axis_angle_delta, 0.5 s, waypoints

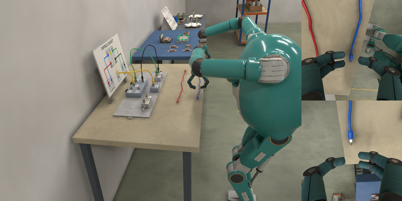R 341 -652 904, 2 -22 -98, 100 1 1, 28, tips 0 -23 129, 12 22 130, -12 22 130. L 349 -150 902, 0 22 -98, -100 -6 -1, 28, tips 0 23 130, 12 -22 130, -12 -22 131. Base. Camera 292 1279 1604, 22 -85 -48, -97 -21 -8

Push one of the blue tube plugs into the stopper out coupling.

right position: 0.0 -0.1 -0.1; rotation: 0.95 0.30 0.00 0.1; gripper: 2.8; thumb: 0.0 0.0 0.0; index: 0.0 0.0 0.0; middle: 0.0 0.0 0.0
left position: 0.0 -0.1 0.0; rotation: -0.56 -0.50 0.65 0.1; gripper: 2.8; thumb: 0.0 0.0 0.0; index: 0.0 0.0 0.0; middle: 0.0 -0.1 0.0
base: -0.3 2.9 0.0
